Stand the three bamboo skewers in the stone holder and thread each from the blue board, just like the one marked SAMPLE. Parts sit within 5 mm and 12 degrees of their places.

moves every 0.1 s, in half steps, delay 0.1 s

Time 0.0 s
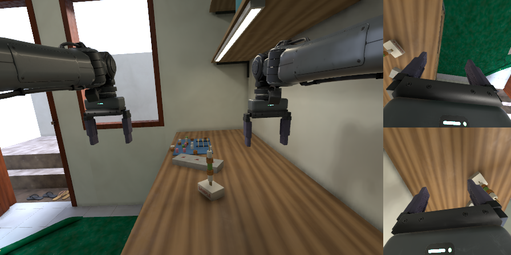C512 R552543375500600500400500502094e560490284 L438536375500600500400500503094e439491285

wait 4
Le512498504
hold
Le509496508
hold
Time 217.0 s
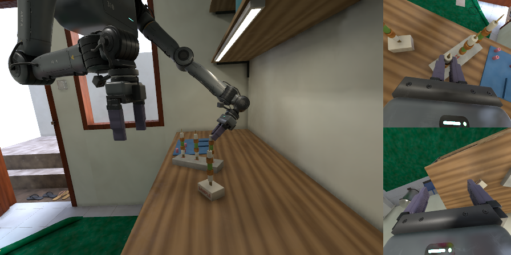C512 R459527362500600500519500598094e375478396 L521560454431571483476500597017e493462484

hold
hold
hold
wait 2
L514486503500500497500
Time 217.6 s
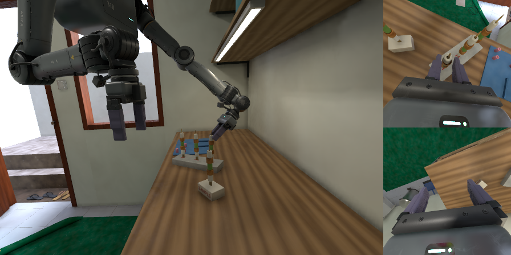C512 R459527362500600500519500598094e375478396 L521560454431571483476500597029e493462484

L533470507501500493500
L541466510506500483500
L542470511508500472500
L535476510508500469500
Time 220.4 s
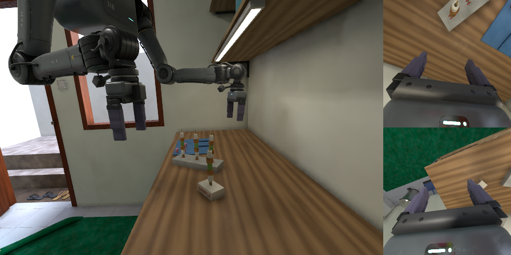C512 R459527362500600500519500598094e375478396 L550539461492600498476500597094e468480489

done
